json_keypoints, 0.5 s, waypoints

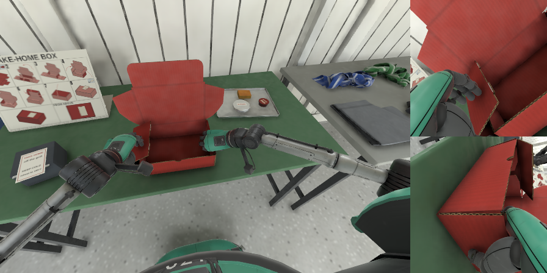R 491 -125 31, 60 -2 -80, 4 100 1, 4, tips 17 40 123, 20 59 124, 5 60 123, -13 60 121, -27 61 110. L 436 138 114, 26 -3 -97, -95 15 -26, 66, tips 15 -7 124, 21 -88 125, 5 -87 125, -13 -88 122, -27 -89 109. Base. Head -11 46. Camera 112 -16 559, 62 -14 -77, -20 -98 2
{"right": {"points": [418.7, -122.3, 126.9, 490.3, -136.6, 30.9, 491.2, -112.5, 31.0], "thumb": [17.4, 40.2, 122.8], "index": [19.8, 58.8, 124.0], "middle": [4.6, 59.9, 123.1], "ring": [-13.0, 59.8, 121.2], "little": [-27.4, 61.1, 109.5]}, "left": {"points": [405.1, 140.7, 229.3, 395.5, 144.1, 102.3, 477.2, 131.0, 124.7], "thumb": [14.7, -6.7, 123.9], "index": [21.0, -87.7, 125.2], "middle": [4.6, -87.1, 125.1], "ring": [-12.8, -87.7, 121.6], "little": [-27.3, -89.3, 109.1]}, "base": [0.0, 0.0, 0.000], "head": [-0.199, 0.800]}

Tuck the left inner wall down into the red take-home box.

{"right": {"points": [418.6, -122.4, 124.2, 490.6, -134.2, 28.4, 491.4, -114.2, 28.7], "thumb": [20.9, 65.3, 110.7], "index": [19.8, 45.9, 119.1], "middle": [4.7, 56.6, 121.9], "ring": [-12.5, 56.0, 120.1], "little": [-27.3, 61.0, 109.5]}, "left": {"points": [430.7, 197.3, 238.7, 403.4, 199.9, 112.8, 481.6, 150.7, 129.8], "thumb": [14.7, -2.7, 123.9], "index": [21.4, -93.0, 125.2], "middle": [3.7, -90.8, 125.1], "ring": [-12.8, -91.6, 121.6], "little": [-27.3, -92.1, 108.1]}, "base": [-0.1, -0.1, 0.000]}
